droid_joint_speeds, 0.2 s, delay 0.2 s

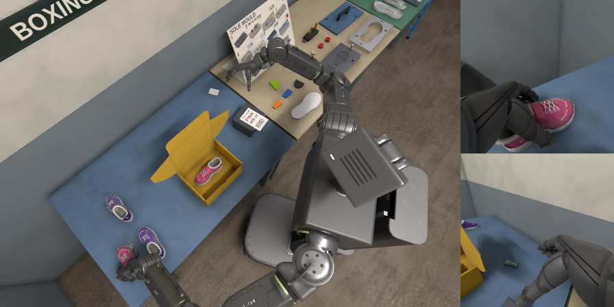R joints -11 63 32 115 85 -69 29, 453 -378 255, 11 52 -85, 99 -12 5, 81, tips 13 -10 103, 18 89 104, 3 90 105, -11 90 102, -24 88 86. L joints 76 53 -104 74 43 -44 124, 642 396 43, 38 -30 -88, -46 -88 10, 68, tips 12 1 105, 17 -80 106, 3 -80 106, -11 -80 102, -23 -81 89. Torso joints 732. Base. Camera 280 266 1084, 12 -38 -92, -95 -31 1

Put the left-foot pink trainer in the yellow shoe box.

[0.00, 0.00, 0.00, 0.00, 0.00, 0.00, 0.00, 0.00, 0.000, 0.000, 0.000, 0.000, 0.000, 0.000, 0.000, 0.000, 0.000, 0.000, 0.000, 0.000, 0.000, 0.000, 0.000, 0.00, 0.00, 0.00, 0.00, 0.00, 0.00, 0.00, 0.28, 0.001, -0.011, 0.000, 0.000, 0.015, 0.000, 0.000, 0.019, 0.000, 0.000, 0.014, 0.000, 0.000, 0.014, 0.001, 0.000, 0.000, 0.000, 0.00]
